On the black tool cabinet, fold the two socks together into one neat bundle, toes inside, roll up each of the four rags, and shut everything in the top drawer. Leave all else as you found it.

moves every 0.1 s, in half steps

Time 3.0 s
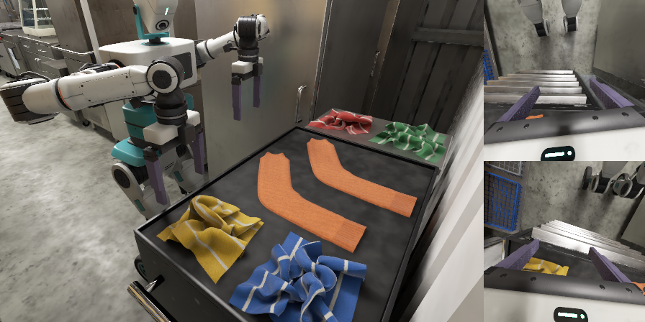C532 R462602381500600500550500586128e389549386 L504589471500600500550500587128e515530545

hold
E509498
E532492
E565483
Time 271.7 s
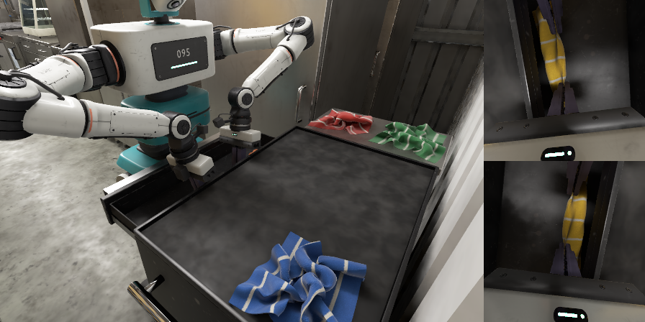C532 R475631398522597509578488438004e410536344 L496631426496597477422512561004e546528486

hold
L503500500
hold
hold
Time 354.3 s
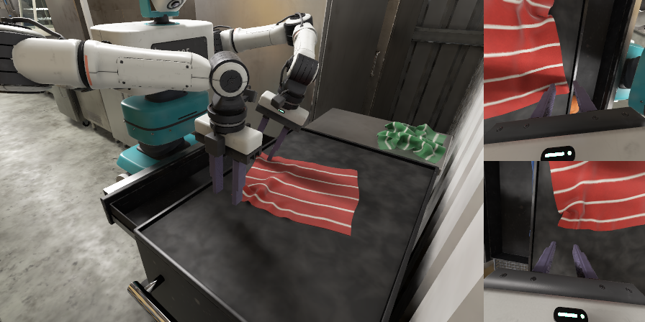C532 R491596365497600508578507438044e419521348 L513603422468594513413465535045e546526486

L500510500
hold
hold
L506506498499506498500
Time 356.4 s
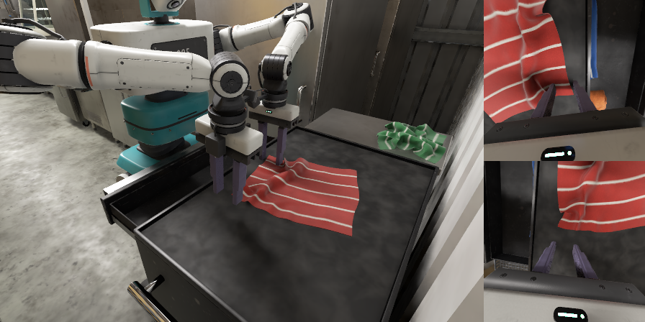C532 R491596365497600508578508438044e419521348 L521607419501600500419501558045e544519487

R506502511
R512506524503500500500
R515512534506500501500
R517516537507502502500
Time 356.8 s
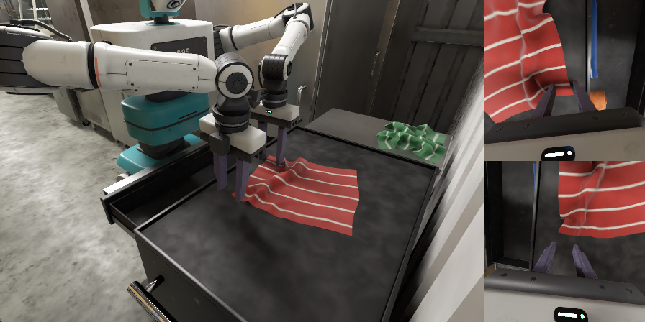C532 R493597370497599510578509438044e422522349 L521607419501600500419501558045e544519487

R515518534507500502500
R513518526504500502500
R509516518
R507518512501500502500e514502504
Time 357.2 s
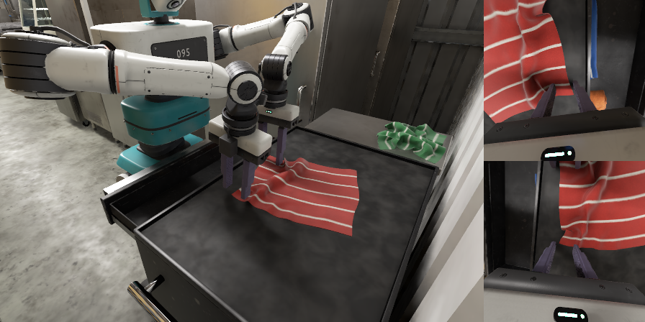C532 R496601376495599513578512438044e427524350 L521607419501600500419501558045e544519487

R508520509e515498506
R505520506e510504502
R503516503498500501500
R501512502
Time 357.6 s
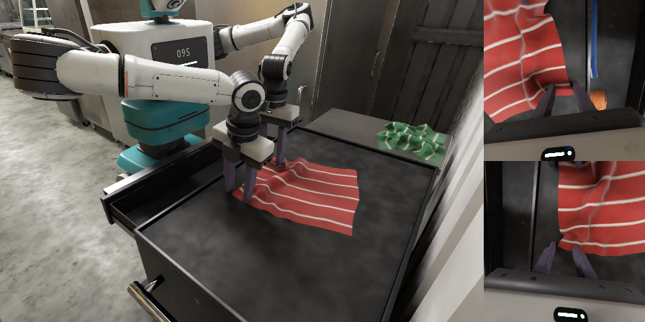C532 R497605378494599513578513438044e429524351 L521607419501600500419501558045e544519487

R501506502
R500506500
hold
hold
R494506499500500500500
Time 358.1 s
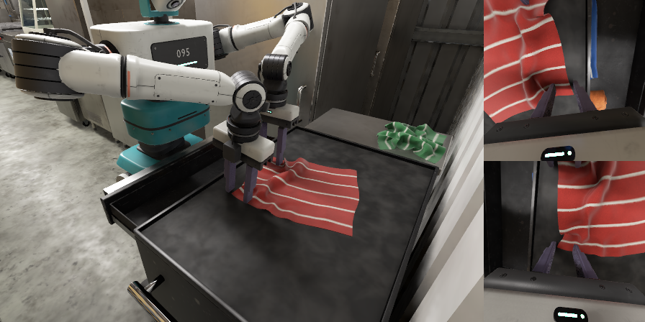C532 R497605378494599513578513438044e430524351 L521607419501600500419501558045e544519487

R489506499497500500500
R482506499494500499500
R478508498494500499500
R476508496494498499500
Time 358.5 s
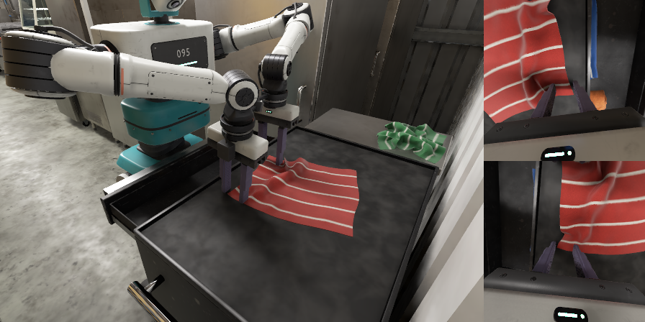C532 R494606378496600509578509438044e427523350 L521607419501600500419501558045e544519487

R475508497493498498500
R475508497492498496500
R475508497490496498500
R480508498492496499500
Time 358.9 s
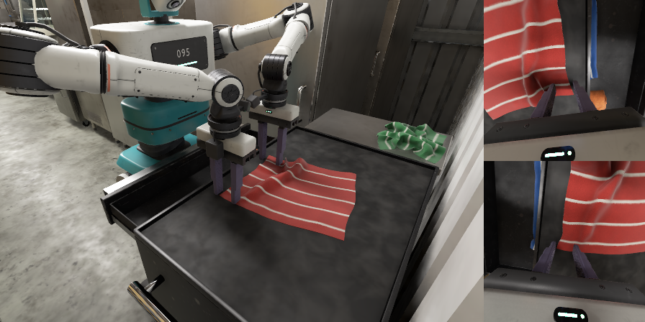C532 R489606377500600502580502440044e422522349 L521607419501600500419501558045e544519487

R486506498494498499500
R489506499
hold
R497504500501500502500
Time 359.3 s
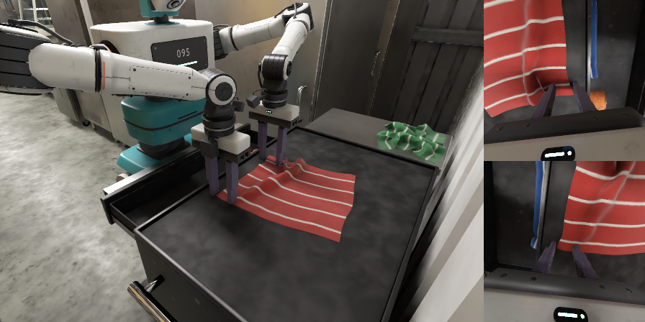C532 R488607377501600499580499441044e420521348 L521607419501600500419501558045e544519487

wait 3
R497506500
L500504500
R499504498500500503494 L500504500500500500493
R500506497 L502504499
R502506496501500502487 L505504496501500502486
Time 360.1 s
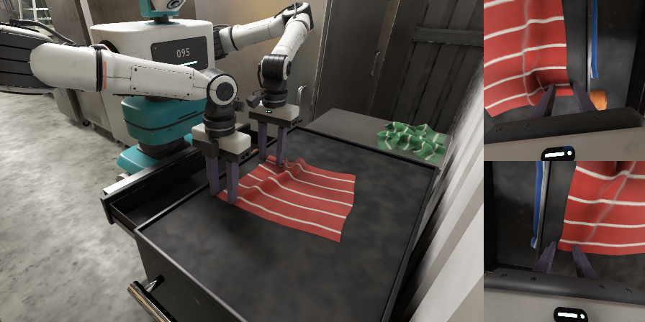C532 R488607377501600499581499441038e421521349 L521607419501600499419501558045e544518487

R505504493 L506504495
R505504493501500502494 L508504494500500500479
R505506493 L506504495
R505506493500500500493 L506506495500500500494
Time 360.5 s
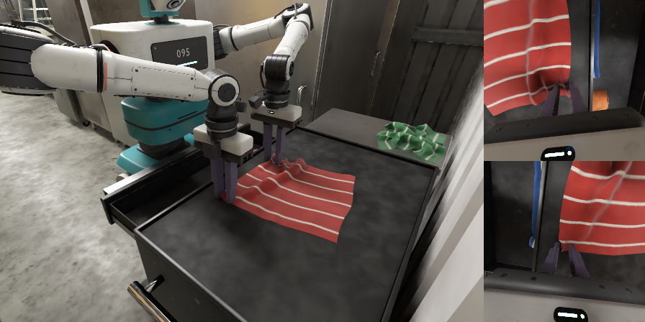C532 R489607376501600499581499441018e421522349 L522607418501600499419501558018e544519487

R506504495 L506506495
R506504495500500503493 L507506497501500502493
R508504494 L509506495
R508506494500500500495 L509506495500500500495
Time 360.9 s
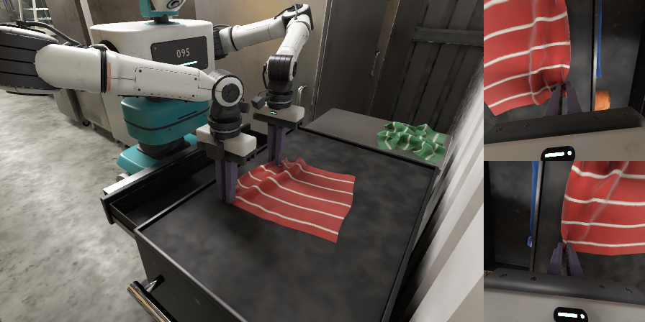C532 R490607375500600499581500441004e422522349 L524607417501600500419501558004e544519486

R507506492500500500495 L508506494500500500495
R505506493 L506506495
L506506498
L504506499
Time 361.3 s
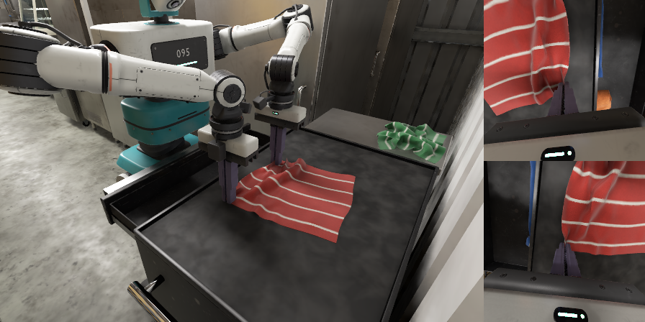C532 R491607374500600499581500441003e423522349 L524607416501600500418501558003e544520486

hold
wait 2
R496500501503502500500 L498502504498502501500
R492496506506504498500 L495496509497504505500
R486492511507506497500 L488492514496508508500
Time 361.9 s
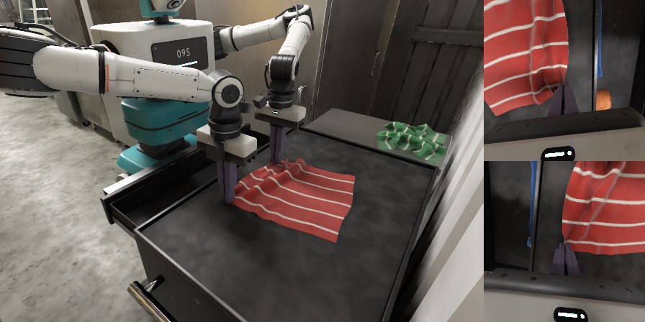C532 R490606375501600501580500440003e421522348 L524606417499600498419500559003e545520488

R483488517509506498500 L482490519496508508500
R478490518509504498500 L478490520498504507500
R478496518507502499500 L479494519498502507500
R478498520507500499500 L478496520498500507500
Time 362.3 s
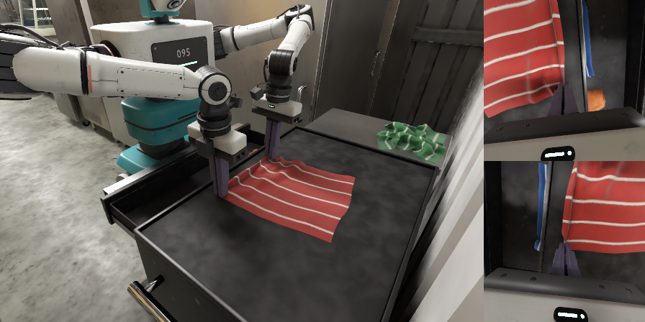C532 R486604379502600507578503437003e416523347 L520605421493600496422497562003e547520493

R478498520506500501500 L478498520498500507500
R481498518506500501500 L483498517499500506500
R486498511 L487500513
R492500506503500500500 L492502506
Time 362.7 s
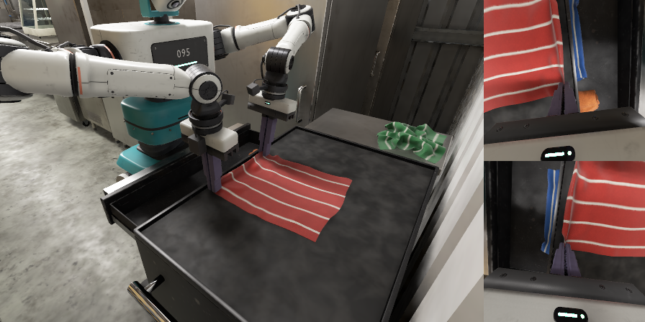C532 R482604382502599511578505437003e412523346 L515604425490599495422495562003e548520497

hold
hold
hold
R502500499504500505500 L500498500505500506500
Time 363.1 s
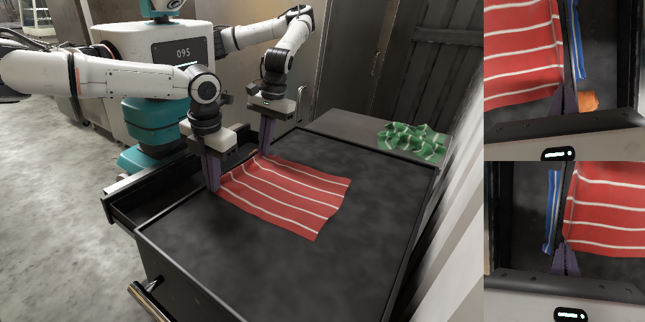C532 R481604383502599512578506438003e412523346 L515604425489599496422494562003e548520497

R502496499509500511500 L502496499509500511500
R503494497514500517500 L503494497514500517500
R505494496516500520500 L505494496516500520500
R506496495518500522500 L506494495518500522500
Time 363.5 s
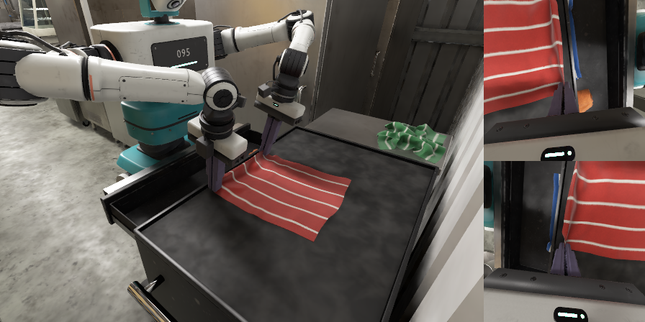C532 R482603382491597521576520439003e417525347 L516603424478597505423480561003e548523493

R506496495519500523500 L505496496518500522500
R506500495518500522500 L506500495518500522500
R506502495518500522500 L508502494518500522500
R507502492518500522500 L508502494518500522500
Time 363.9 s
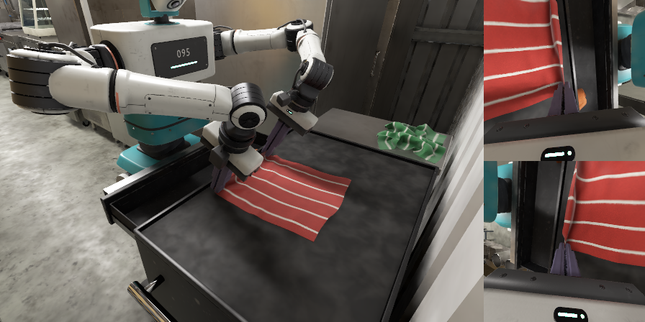C532 R484602381472589536570544444003e427529349 L518602423459589519430456556003e546530486

R509502492518500522500 L509502492518500522500
R511504491518500522500 L511504491518500522500
R514506489518498522500 L512506490518500522500
R517508486513498520500 L517508486517500517500
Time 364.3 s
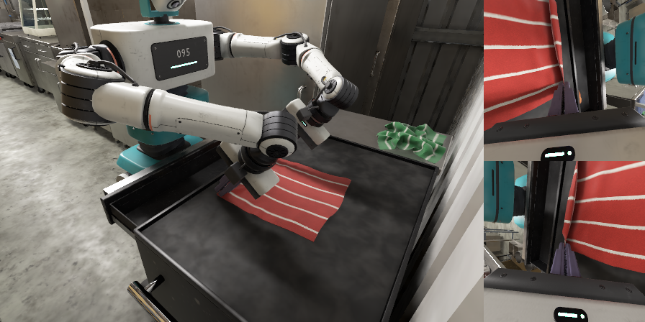C532 R487603378458577547561563452003e440535354 L520603421445578530439438549003e541538475

R517508486510500515500 L519508485513500513500
R514504489 L514504489
R510502490499500498500 L511502491499500498500
R506500495496500495500
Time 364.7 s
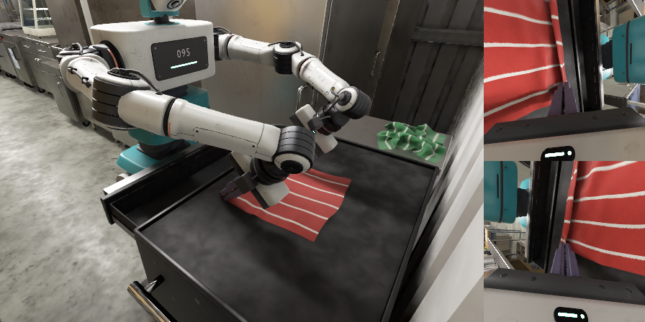C532 R489604376455574550559566453003e448539359 L523604419442574533442434547003e535543466

R503500497 L503500497
hold
hold
R502498499499500498505 L502498499497500497505
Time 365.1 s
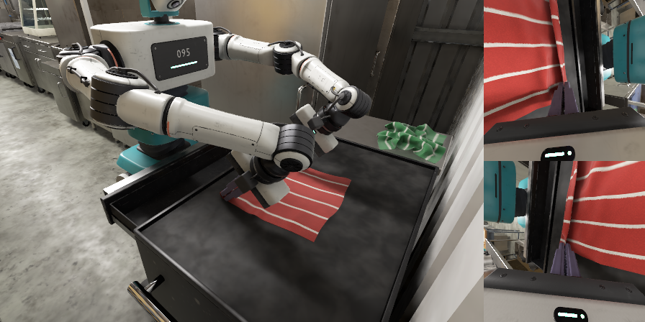C532 R490604376456575549559565453003e447539359 L523604419442575532441434547003e535542466

R503496497496500495512 L503496497495500494512
R506494495494500492500 L506494495494500492500
R509494492491500489507e488476492 L509496492492500491507
R511496491490500488500 L512496490490500488500
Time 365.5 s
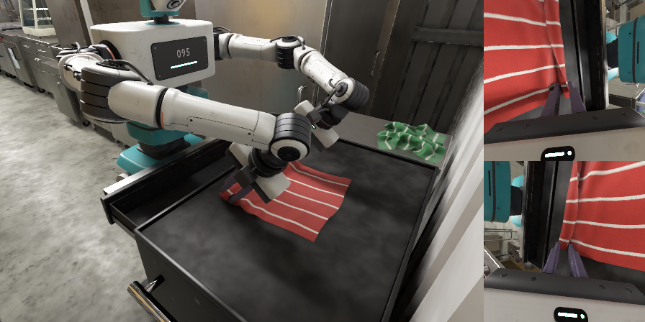C532 R491603375460580545563560450021e445536358 L525603418447579529438440550021e537539468

R512494490490500488500 L514496489489500486500
R516494487489500486500 L516494487489500486500
R519496485487500484503 L517494486487500484503
R518494488488502482500 L516494487485498484500
